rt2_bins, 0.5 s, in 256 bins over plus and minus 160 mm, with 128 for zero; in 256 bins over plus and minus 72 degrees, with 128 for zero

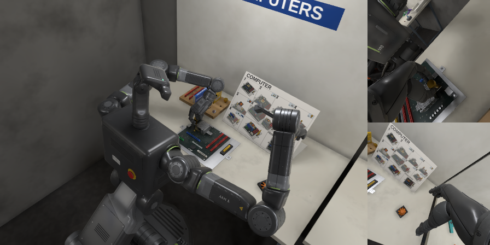R 341 -445 333, 0 0 -100, 100 0 0, 96, tips 15 -12 123, 21 106 124, 4 106 125, -13 107 122, -28 104 102. L 438 48 68, 0 0 -100, 97 -26 0, 23, tips 15 -29 124, 24 -67 125, 6 -68 125, -10 -43 56, -22 -42 51. Base. Camera -424 -666 1110, 53 49 -69, 69 -72 1

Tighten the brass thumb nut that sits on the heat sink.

0 128 129 128 128 128 128 0 128 128 128 128 128 128 128 128 128 128 128 128 128 128 128 128 129 128 128 127 227 164 129 133 128 128 125 128 128 127 128 128 130 134 128 130 133 128 128 128
